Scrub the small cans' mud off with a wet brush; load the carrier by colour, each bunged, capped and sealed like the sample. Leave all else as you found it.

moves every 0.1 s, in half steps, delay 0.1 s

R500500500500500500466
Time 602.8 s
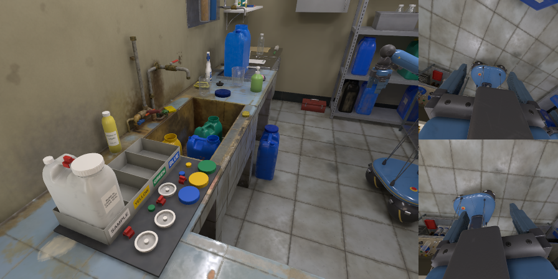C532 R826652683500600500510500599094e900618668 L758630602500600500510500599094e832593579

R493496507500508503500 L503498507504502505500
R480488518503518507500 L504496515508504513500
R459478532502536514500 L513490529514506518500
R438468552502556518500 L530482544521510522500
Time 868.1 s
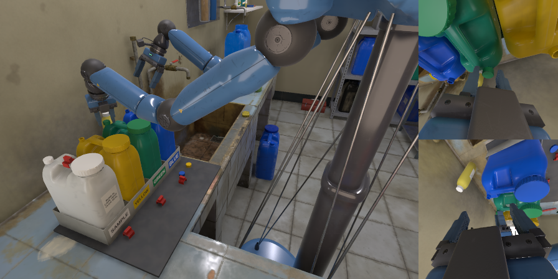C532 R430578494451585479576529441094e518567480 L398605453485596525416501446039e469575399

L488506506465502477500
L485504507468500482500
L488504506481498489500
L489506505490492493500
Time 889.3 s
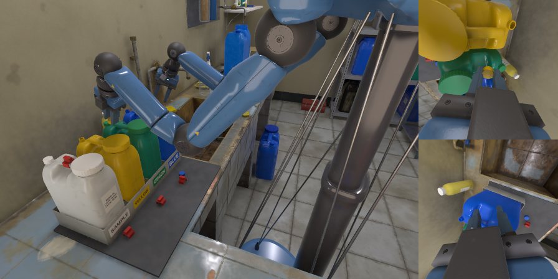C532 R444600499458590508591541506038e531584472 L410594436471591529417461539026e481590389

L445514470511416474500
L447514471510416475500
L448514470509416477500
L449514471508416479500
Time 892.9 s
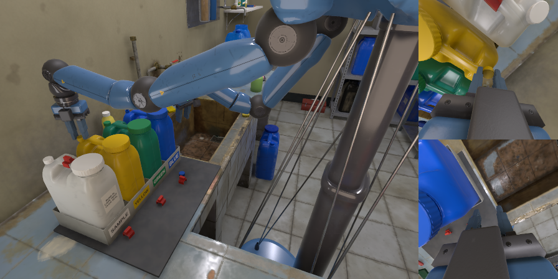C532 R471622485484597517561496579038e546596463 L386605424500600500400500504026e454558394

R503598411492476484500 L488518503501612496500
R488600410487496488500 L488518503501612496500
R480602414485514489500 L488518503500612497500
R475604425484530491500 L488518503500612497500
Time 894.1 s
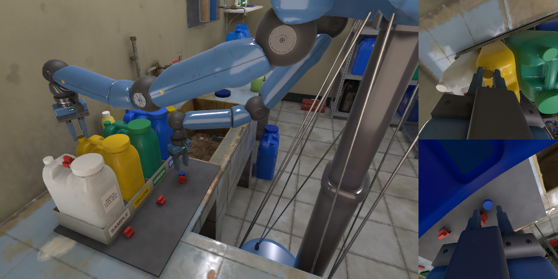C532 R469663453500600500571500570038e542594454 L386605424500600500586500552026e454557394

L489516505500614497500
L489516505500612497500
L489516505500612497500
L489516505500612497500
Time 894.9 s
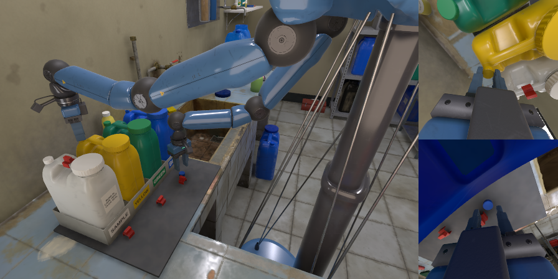C532 R469663453500600500571500570038e542594454 L386605424499600499539500408026e455558394

L492516501501580496500
R491508499 L492516501500546497500
L490516503500516497513
hold
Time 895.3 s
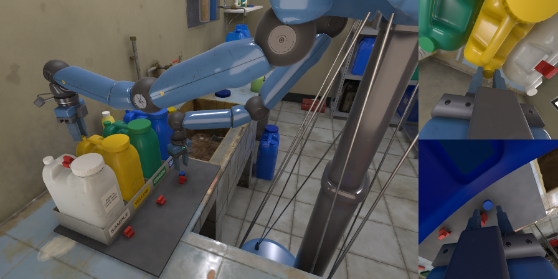C532 R469663453500600500571500570038e542594454 L386605424499600500492500400026e454558394

hold
L490514503
L489510502500500497500
hold
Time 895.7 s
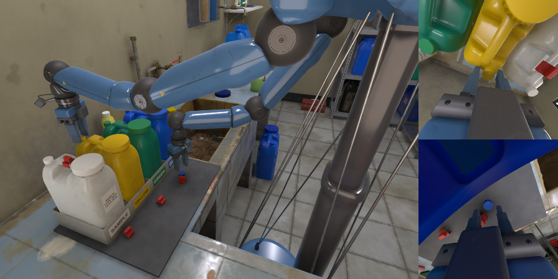C532 R469663453500600500571500570038e542594454 L387606424500600500492500400039e455559394

hold
hold
hold
hold
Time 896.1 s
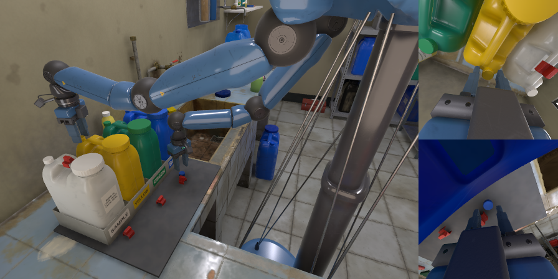C532 R469663453500600500571500570038e542594454 L387606424500600500492500400039e455558394

R493510500 L490508503
hold
L489510502
hold
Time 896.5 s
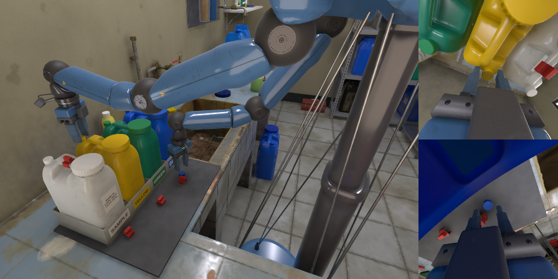C532 R469663453500600500571500570038e542594454 L387606424500600500492500400039e455559394

R491508499
L488510503498494499500
L485512504498466499500
L482514504500434497500
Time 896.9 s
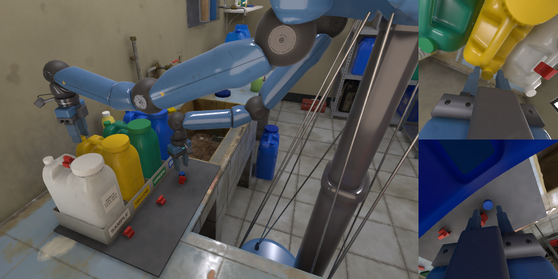C532 R469663453500600500571500570038e542594454 L387606424500600499497499400039e455559394

L483512503500408497500
L489512502498392499500
L492516501497386498500
L490514503498386496500
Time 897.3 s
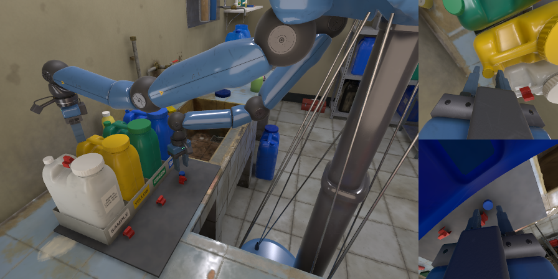C532 R469663453500600500571500570038e542594454 L386606424500600500564500423039e454558394

L488510503500386497500
L489514502498384499500
L489514502497384498500
L489512505498384496500
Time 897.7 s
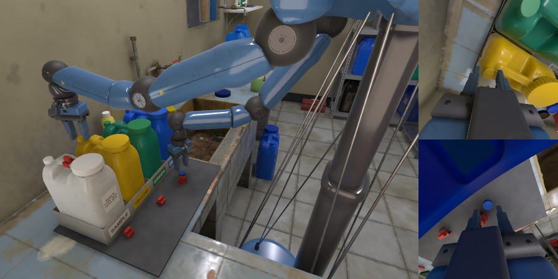C532 R469663453500600500571500570038e542594454 L386606424500600500600500500039e454558394

L488512503498384499500
L489514502498386499500
L490514503500386497500
L490512503498384496500
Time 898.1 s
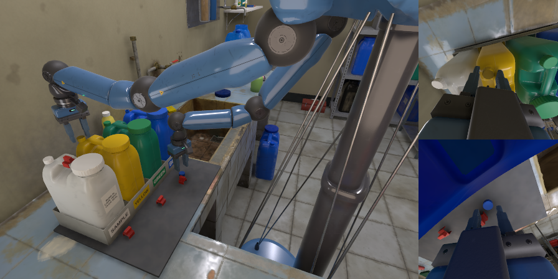C532 R469663453500600500571500570038e542594454 L386606424500600500564500577039e454558394

L489512502497384498500
L489512502498384499500
L490516503500384497500
L489514502500386497500
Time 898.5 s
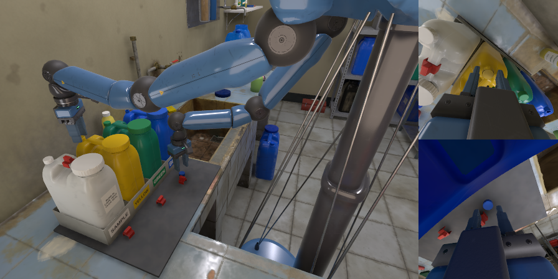C532 R469663453500600500571500570038e542594454 L386606424500600500480500598039e454558394

L488512503497386498500
L489514502497388498500
L490514503500400497500
L492516501500418497500
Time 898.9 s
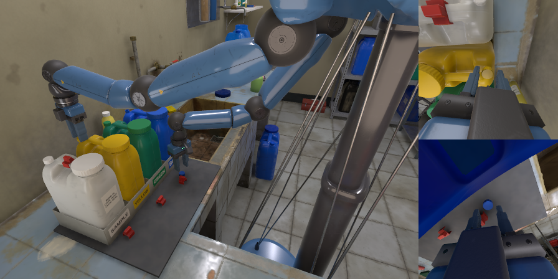C532 R469663453500600500571500570038e542594454 L386605424500600500413500550039e454557394

L490514503498452496500
L489514502498484496461
hold
hold
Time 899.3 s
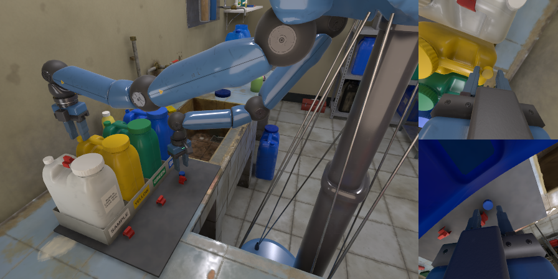C532 R469663453500600500571500570038e542594454 L386605424500600500402500522039e454557394

L490514503
hold
hold
L488514503500506497500
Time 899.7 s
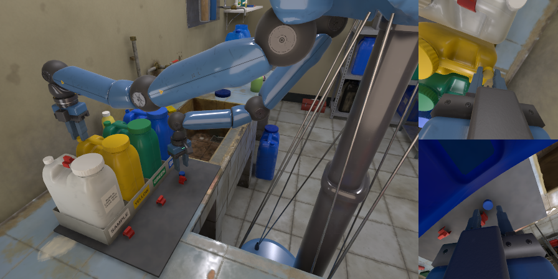C532 R469663453500600500571500570038e542594454 L386605424500600500402500522025e454557394

L488514503500534497500
L488514503500568497500
L488514503500594497500
L489514505500608497500
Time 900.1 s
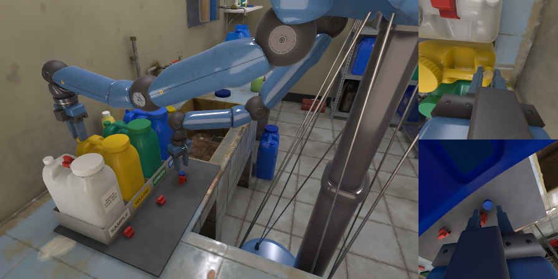C532 R469663453500600500571500570038e542594454 L386606424500600500416500555025e454557394

L490514503500614497500
L490514503501616496500
L489514502501616496500
L489514502500616497500
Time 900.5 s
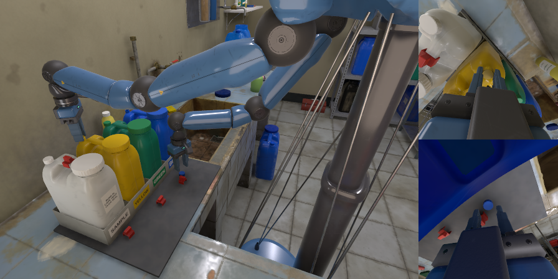C532 R469663453500600500571500570038e542594454 L386606424500600500487500599025e454557394

L489514502500616497500
L490514503501616496500
L490514503501616496500
L489514502501614496500
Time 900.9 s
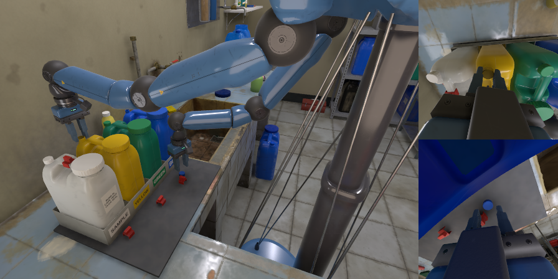C532 R469663453500600500571500570038e542594454 L386606424500600500568501573025e454557394

L489514502501616496500
L489514502501616496500
L489514502501616496500
L489514502501616496500
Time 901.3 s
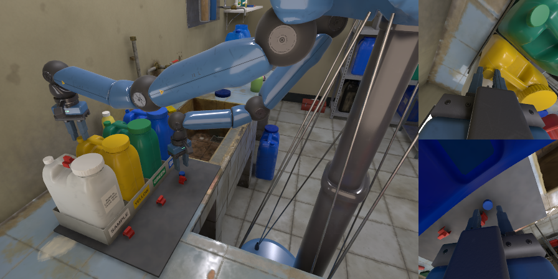C532 R469663453500600500571500570038e542594454 L386606424500600500600500494025e454557394

L489514502501616496500
L487514501500616497500
L487514501500614497500
L486514502500614497500
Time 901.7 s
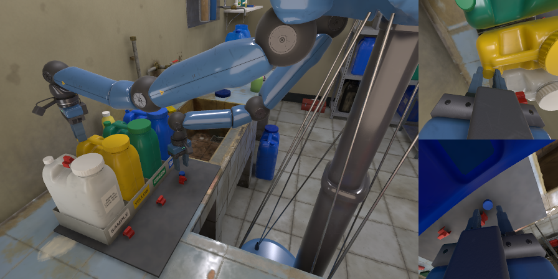C532 R469663453500600500571500570038e542594454 L386606424500600500560500420026e454558394

L489514502500606497500
L490514503500586497500
L492514501500550497500
L492514501500520497500
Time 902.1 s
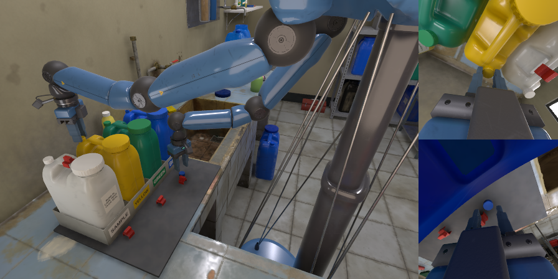C532 R469663453500600500571500570038e542594454 L386606424500600500496500400026e454558394

hold
hold
L489514502498502496513
hold
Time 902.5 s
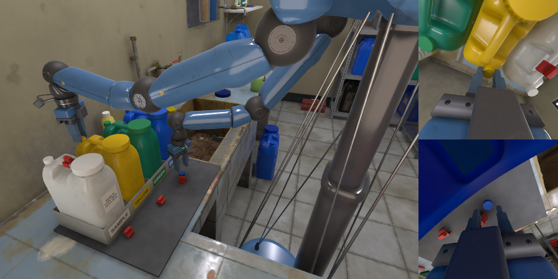C532 R469663453500600500571500570038e542594454 L386606424500600500493500400026e454558394

hold
hold
hold
hold
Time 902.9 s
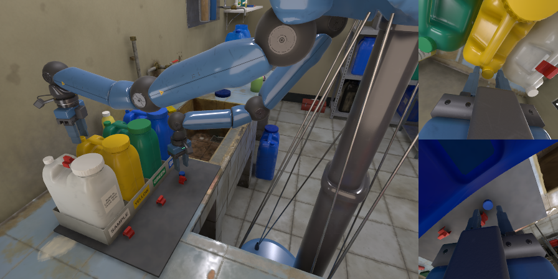C532 R469663453500600500571500570038e542594454 L386606424500600500492500400039e454558394

hold
hold
hold
R491520499498502499500 L488494503
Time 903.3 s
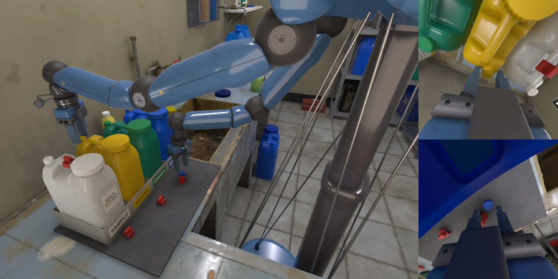C532 R469663453500600500571500570038e542594454 L386606424500600500492500400039e454557394

R491532499 L488476503
R490542500 L488468503501500498500
R488546499 L488468503
R488536499 L486482502
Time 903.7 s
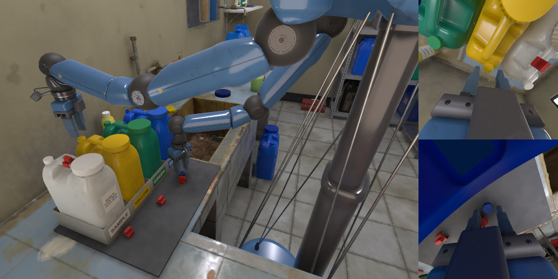C532 R469669453501600500572500569038e540593454 L386599424500600500492500400039e453556394

R488524499500500500463
hold
R490512500
hold
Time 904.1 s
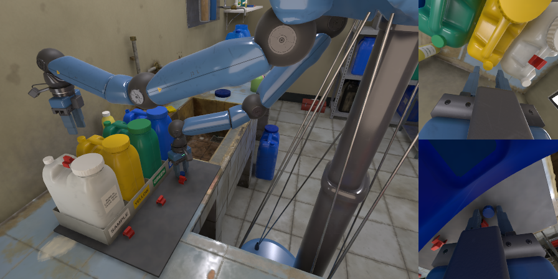C532 R469672453500600500572500569038e539592454 L386597424500600500492500400039e453555394

hold
hold
R491510499500500500500
hold
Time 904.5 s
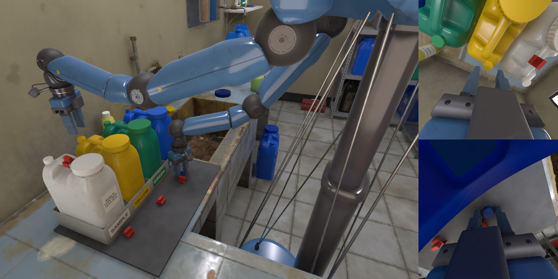C532 R469672453500600500572500569028e539592454 L386597424500600500492500400039e453555394

hold
hold
R490508500
R490498500
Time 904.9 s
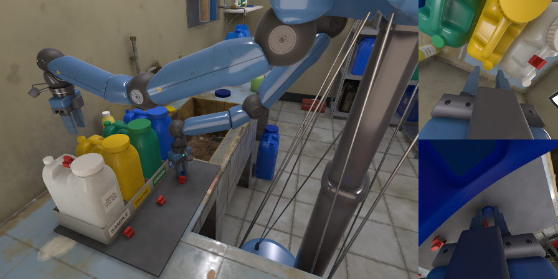C532 R469672453500600500572500570026e539592454 L386597424500600500492500400039e453555394

R492484501500498500500
R495458506502488501500
R498434516502476504500
R502418538503460507500
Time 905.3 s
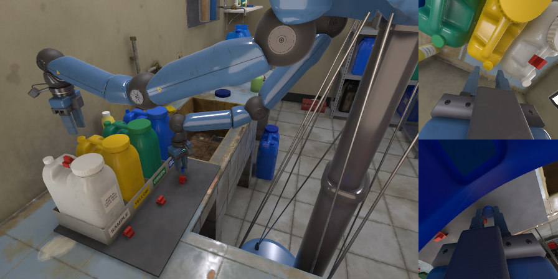C532 R469664454499600500567501574026e542594454 L386597424500600500492500400039e453555394

R506408561503446510500
R502410580503438510500
R493418591505432511500
R483426596507424507500
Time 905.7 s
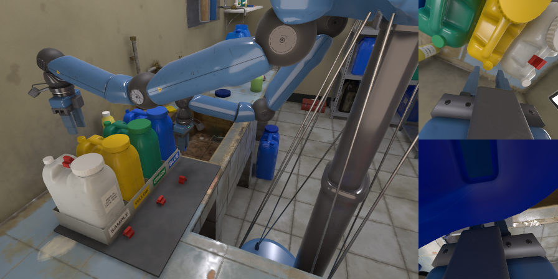C532 R471643468491600500531503595026e549598459 L386597424500600500492500400039e453555394

R472430598508420506500
R460432600509420501500
R453434599510422500500
R449434599508428499500
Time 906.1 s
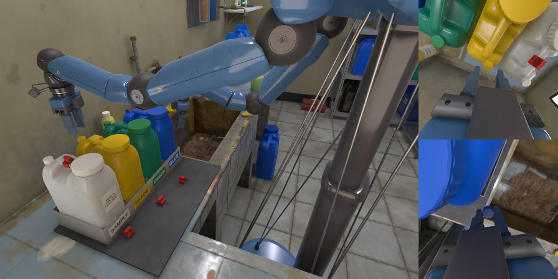C532 R466626490488599498472498596026e542593467 L386597424500600500492500400039e453555394

R448434600508434499500
R448434600508438499500
R449432599507440497500
R450428597505440496500
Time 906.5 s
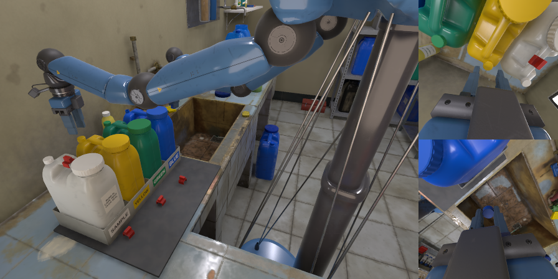C532 R456611511490599498429494570026e528579480 L386597424500600500492500400039e453555394

R453426597504442495500
R454426595505444496500
R459430588507446497500
R467448567506460499500
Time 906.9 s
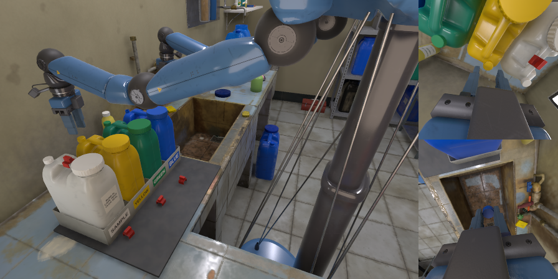C532 R448594532494600498406495533026e516554493 L386597424500600500492500400039e453555394

R473468545503474500500
R480488525502488501500
hold
hold
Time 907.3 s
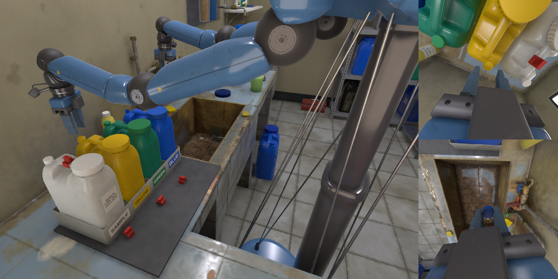C532 R446586539493600499402494517026e512537499 L386597424500600500492500400039e453555394

hold
L472502497503498507500
L457496488508496513500
L444486475513494517500
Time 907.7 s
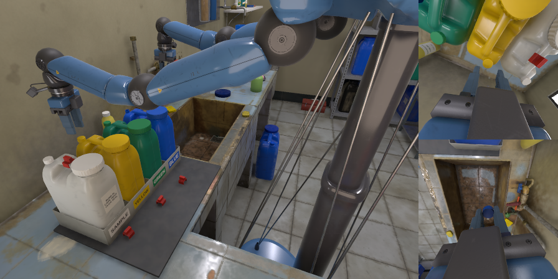C532 R446587539493600499402494517026e512538498 L384596423496600502493502400039e453556393

R484504506 L438480463517492517500
L447482464515492513500
L461490475509494509500
L475500490505498504500
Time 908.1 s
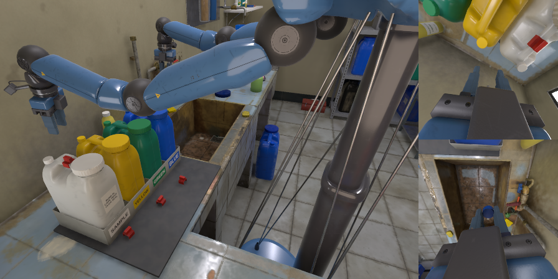C532 R446587539493600499402494517026e512538498 L375591415484598512498512401039e452557387

hold
hold
L488508503498500499500
B500500501
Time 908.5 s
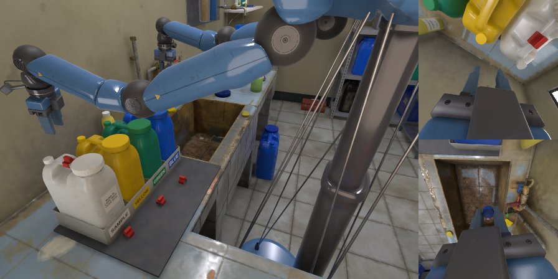C532 R446587539493600499402494517026e512538498 L374590415483598514498514401039e451557385

B500499508
B499497521
B498494536
B497492549
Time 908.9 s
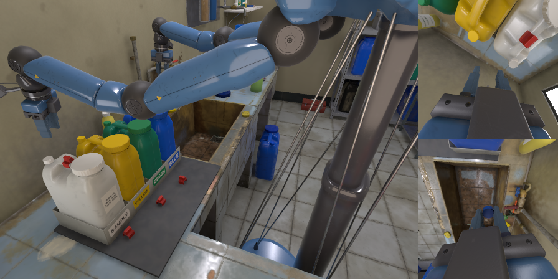C532 R441587534493600499401494513026e510538497 L374590406482598512503513401039e452557382

B497491559
B496490565
B496489569
B497489570
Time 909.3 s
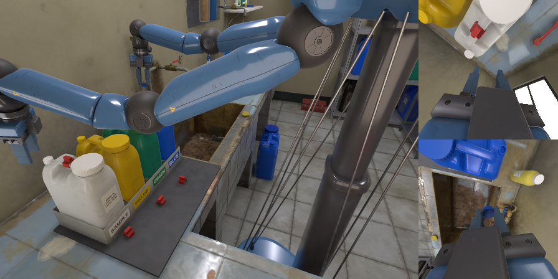C532 R422587509494600498400494494026e497538486 L380590371480598509521513403039e461557363

B497490567
B497491560
B497492551
B498494539
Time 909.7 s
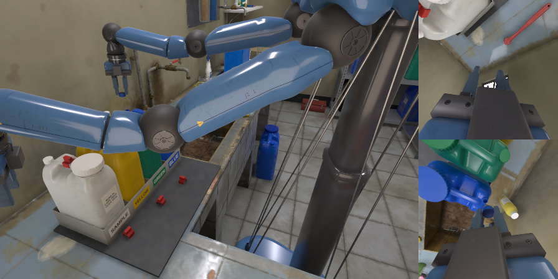C532 R407587480495600497403494475026e485538471 L393590336479598505540513409039e474557343

B499496525
hold
hold
hold
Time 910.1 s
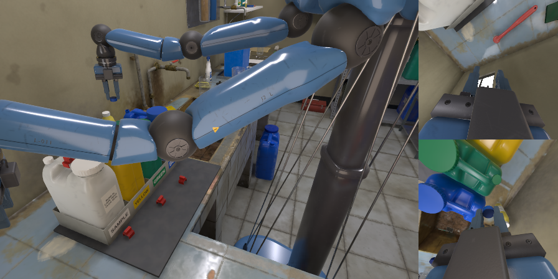C532 R404587470495600496405494469026e481538465 L398590326479598504545514412039e481557336

hold
hold
L489508495
hold
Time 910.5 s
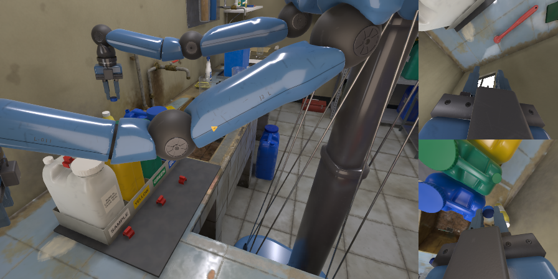C532 R404587470495600496405494469026e481538465 L398590326479598504545513412039e481557337

hold
hold
R488512506501486498500
R493520513503470500500
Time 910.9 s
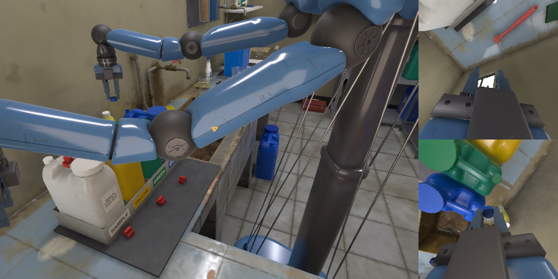C532 R404587470495600496406494468026e481538465 L398590326479598504545513412039e481557337

R502532524504448498500
R510540534505428496500
R514544539506418495500
R512542538505420496500
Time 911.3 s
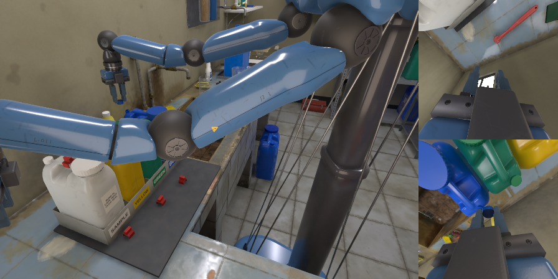C532 R408593476498600498429497430026e483545467 L398590326479598504545513412039e481557337

R507534527502438497500
R502524518502460497500
R494514508501480498500
R490506500
